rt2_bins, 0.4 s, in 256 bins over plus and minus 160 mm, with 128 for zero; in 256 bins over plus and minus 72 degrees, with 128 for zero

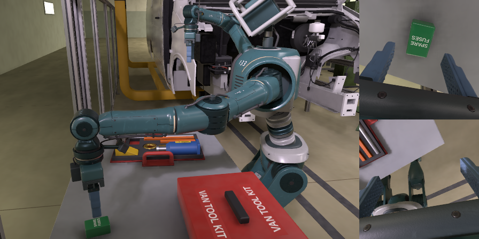R 349 -227 343, 0 0 -100, 0 -100 0, 110. L 493 608 84, -1 0 -100, -49 87 0, 66. Base. Camera 193 1206 518, 14 -94 -32, -99 -14 0

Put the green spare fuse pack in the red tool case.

0 128 128 128 128 128 128 0 127 128 90 128 128 128 101 128 128 128
